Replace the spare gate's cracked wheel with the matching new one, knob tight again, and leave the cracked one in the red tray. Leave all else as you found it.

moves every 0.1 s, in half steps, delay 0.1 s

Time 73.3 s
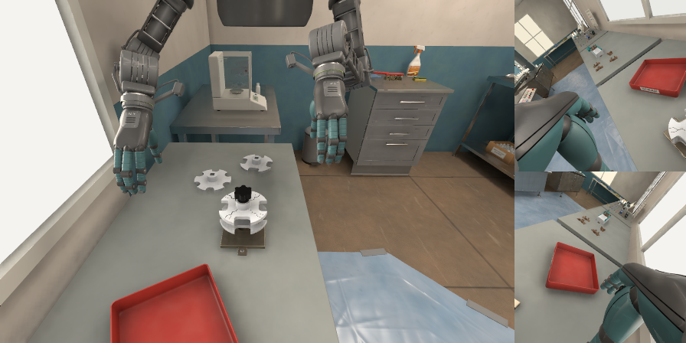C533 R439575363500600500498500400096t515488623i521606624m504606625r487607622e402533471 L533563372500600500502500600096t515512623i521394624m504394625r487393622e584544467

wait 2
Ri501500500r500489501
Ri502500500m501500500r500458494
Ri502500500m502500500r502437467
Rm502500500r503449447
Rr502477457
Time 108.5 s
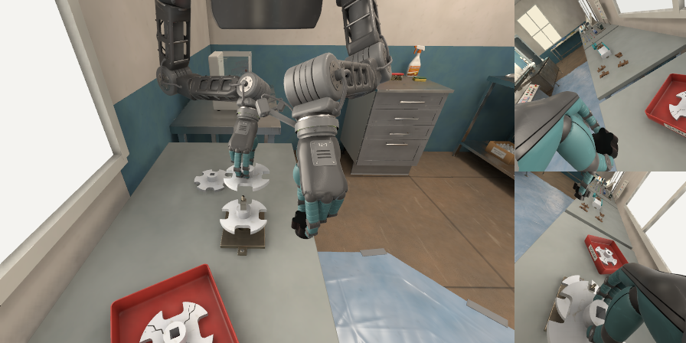C533 R492592390500600500468501405033t515522624i524570625m506570625r490543556e428549473 L519572322500600500493500600020t514478624i515432625m507455562r490457556e573530419

R491498416500496500500
R493498438500496500500
R495500467
R497500489
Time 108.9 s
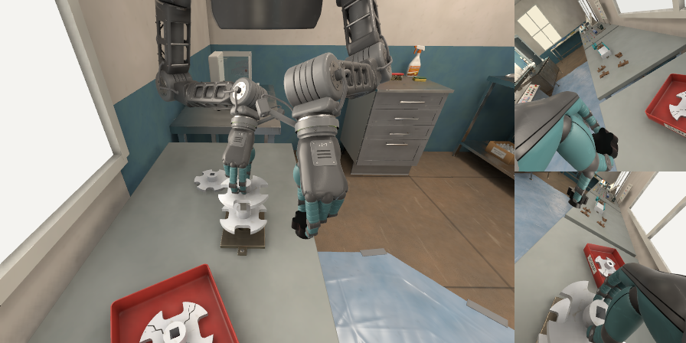C533 R491592374500600500472500404033t515522624i524570625m506570625r490543556e430552461 L519572322500600500493500600020t514478624i515432625m507455562r490457556e573531419

hold
hold
hold
R499504502
R499510502500498500500
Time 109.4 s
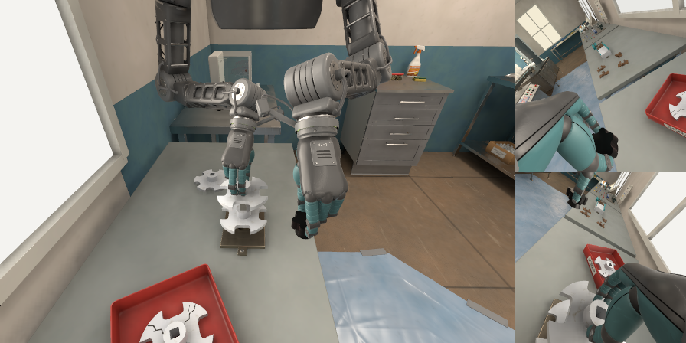C533 R490592373500600500472500404033t515522624i524570625m506570625r490543556e430552460 L519572322500600500493500600020t514478624i515432625m507455562r490457556e573531419

R499512502
R500512500500498500500
R500512500
R500512500
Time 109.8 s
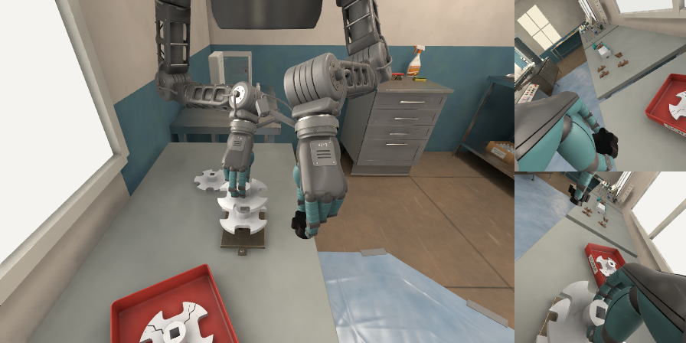C533 R490594373500600500473500404033t515522624i524570625m506570625r490543556e430552460 L519572322500600500493500600020t514478624i515432625m507455562r490457556e573531419

R500510500
R500510500
R500510500
R500512500
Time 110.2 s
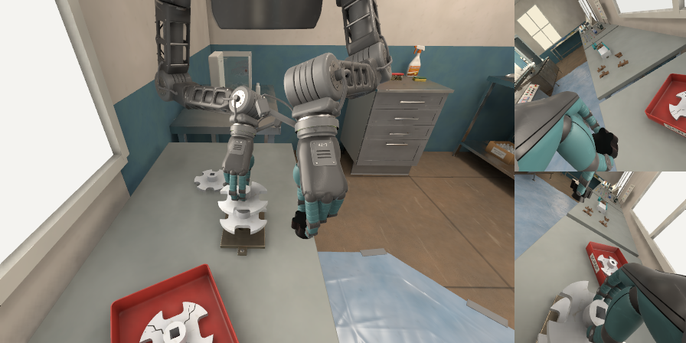C533 R490597373500600500473500404033t515522624i524570625m506570625r490543556e429552460 L519572322500600500493500600020t514478624i515432625m507455562r490457556e573531419

R500512500
R500510500
R500510500
R500510500
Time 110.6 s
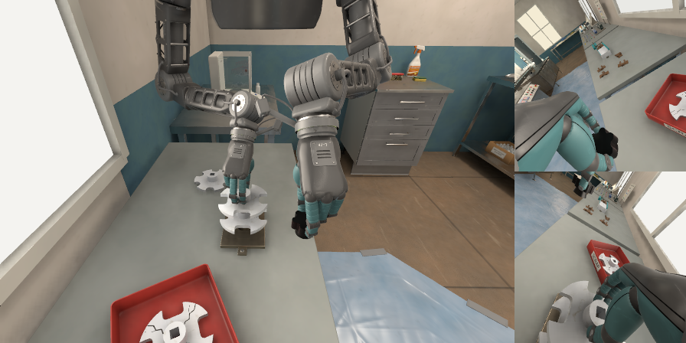C533 R490599374500600500473500404033t515522624i524570625m506570625r490543556e430552461 L519572322500600500493500600020t514478624i515432625m507455562r490457556e573531419

R500512500
R500512500t502518496m500491497
R500510500
R500510500
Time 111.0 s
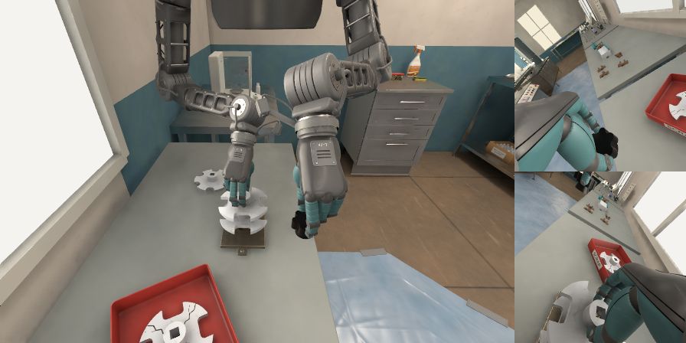C533 R490602373500600500473500404033t515522624i524570625m506570625r490543556e430552461 L519572322500600500493500600020t514478624i515432625m507455562r490457556e573531419

R500512500
R500512500
R500510500
R500508500
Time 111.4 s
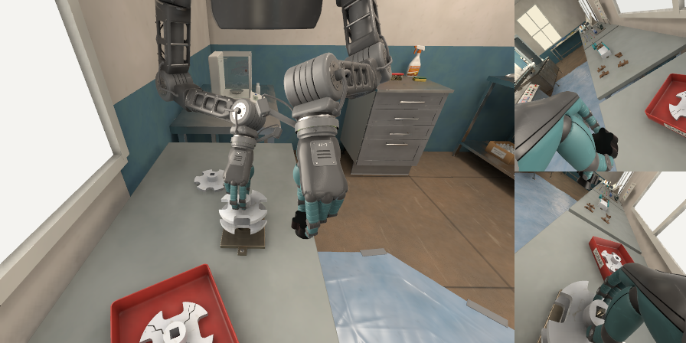C533 R490604374500600500473500404033t516522624i524570625m507570625r490543556e430552461 L519572322500600500493500600020t514478624i515432625m507455562r490457556e573531419

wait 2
R500502500t501514497i499492499m499493498
R500504500t500505499i499497499m500497499
Rt500499500i500501500m500501500
R499498502t500497500i500503500m501503500
R499482502t500496500i500505500m500505500
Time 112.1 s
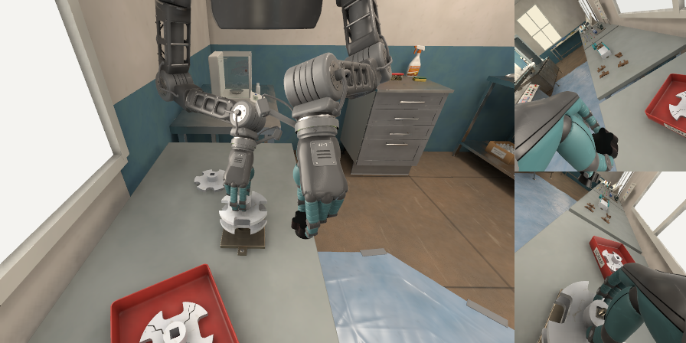C533 R490605373500600500473500404035t515521624i524570625m506570625r490543556e430552461 L519572322500600500493500600020t514478624i515432625m507455562r490457556e573531419

R499462502t500485500i500516500m500516500r500498504e493498496 L499500504
R504438507t500483500i500518500m500518500r500499505e492498498 L490506520
R506426521t500487500r500499505 L478514539
R515444554t500495500i499505500r500499506 L465524563
